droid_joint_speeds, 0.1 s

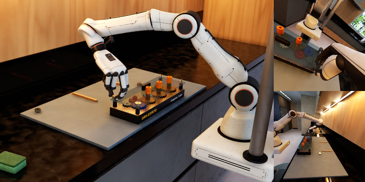R joints -17 40 65 -39 140 151, 560 189 114, 0 -1 -100, -99 14 0, 23, tips 21 45 176, 35 88 178, 9 89 178, -15 60 80, -31 60 72. Torso joints 526. Base. Camera -362 1471 736, 50 -79 -36, -83 -55 5

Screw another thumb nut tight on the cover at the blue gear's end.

[0.00, 0.00, 0.01, -0.02, 0.03, -0.07, 0.81, 0.000, 0.000, 0.000, 0.000, 0.000, 0.000, 0.000, 0.000, 0.000, 0.000, 0.000, 0.000, 0.000, -0.006, 0.013, 0.000, 0.000, 0.000, 0.00]
